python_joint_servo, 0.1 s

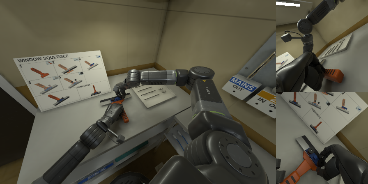R joints 99 63 -101 109 60 -55 50, 534 -276 836, -1 -1 -100, 99 13 -1, 28, tips 15 25 123, 24 68 125, 6 68 124, -9 40 62, -21 39 56. L joints 48 7 -70 105 10 -40 32, 421 -218 831, 32 -52 -79, -41 68 -61, 0, tips 21 -44 80, 17 -51 125, 6 -44 74, -10 -40 66, -22 -39 60. Torso joints 207. Base. Head -39 36. Camera 124 -56 1299, 55 -50 -67, -62 -78 8
right.servo_j([1.733, 1.094, -1.765, 1.908, 1.044, -0.956, 0.875])
right.gripper.move(0.028)
right.move_thumb(0.015, 0.025, 0.123)
right.move_index(0.024, 0.068, 0.125)
right.move_middle(0.006, 0.068, 0.124)
right.move_ring(-0.009, 0.040, 0.062)
right.move_little(-0.021, 0.039, 0.056)
left.servo_j([0.838, 0.130, -1.213, 1.834, 0.179, -0.702, 0.557])
left.gripper.move(0.000)
left.move_thumb(0.021, -0.044, 0.080)
left.move_index(0.017, -0.051, 0.125)
left.move_middle(0.006, -0.044, 0.074)
left.move_ring(-0.010, -0.040, 0.066)
left.move_little(-0.022, -0.039, 0.060)
torso.move(0.207)
base.move(0.000, 0.000, 0.000)
head.move(-0.676, 0.635)

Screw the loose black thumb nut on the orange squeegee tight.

right.servo_j([1.750, 1.119, -1.785, 1.849, 1.246, -0.817, 0.504])
right.gripper.move(0.023)
right.move_thumb(0.015, 0.028, 0.124)
right.move_index(0.024, 0.064, 0.125)
right.move_middle(0.006, 0.065, 0.125)
right.move_ring(-0.010, 0.040, 0.066)
right.move_little(-0.021, 0.039, 0.060)
left.servo_j([0.833, 0.131, -1.220, 1.821, 0.179, -0.701, 0.555])
left.move_thumb(0.022, -0.044, 0.080)
left.move_index(0.017, -0.048, 0.123)
left.move_middle(0.006, -0.044, 0.075)
